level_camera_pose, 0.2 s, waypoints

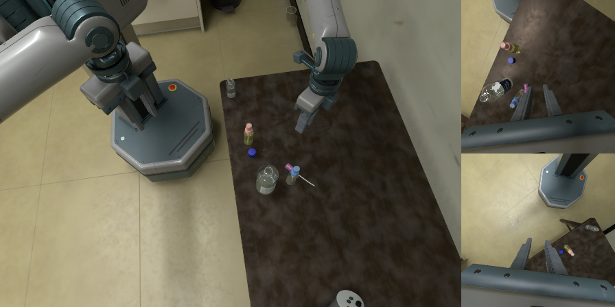R -216 558 326, 1 100 -1, 61 0 79, 35. L 182 745 401, -7 99 -8, 67 11 73, 29. Camera 903, -4 92 39, 100 4 0
R446639331501600499561500579035 L546686350493599492567511573029

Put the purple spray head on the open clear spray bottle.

R446639332500600500561500579035 L542696339492599489568513572029
